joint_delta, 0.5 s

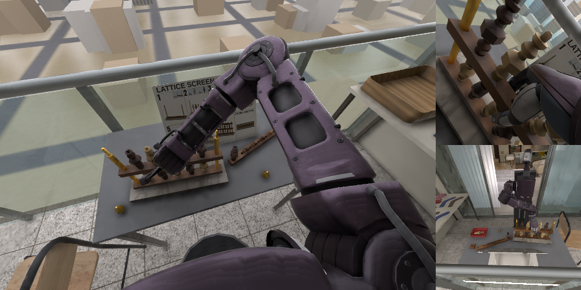R joints 100 7 -124 119 41 -67 113, 420 74 141, 2 -1 -100, 95 30 2, 50, tips 13 8 105, 17 72 106, 3 69 105, -11 64 102, -23 62 92. Torso joints 711. Base. Head -15 54. Camera 122 -19 623, 56 -15 -81, -25 -97 0

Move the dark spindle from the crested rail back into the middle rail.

R549505540508589488500497t500502500i500500500m500501500r501499500l500499499 T501 B500500500
